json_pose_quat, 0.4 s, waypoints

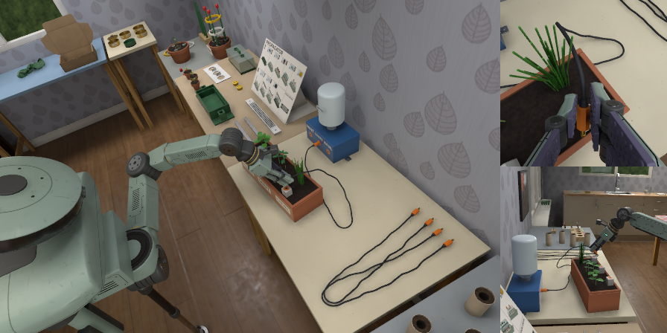R 745 104 175, 54 -27 -80, -45 -89 0, 13. Base. Camera 493 -573 1001, 14 69 -71, 90 -39 -20
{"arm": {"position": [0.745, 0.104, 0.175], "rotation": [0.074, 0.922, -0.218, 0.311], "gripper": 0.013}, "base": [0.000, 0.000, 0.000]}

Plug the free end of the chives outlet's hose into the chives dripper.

{"arm": {"position": [0.733, 0.107, 0.189], "rotation": [0.200, 0.747, -0.253, 0.582], "gripper": 0.000}}
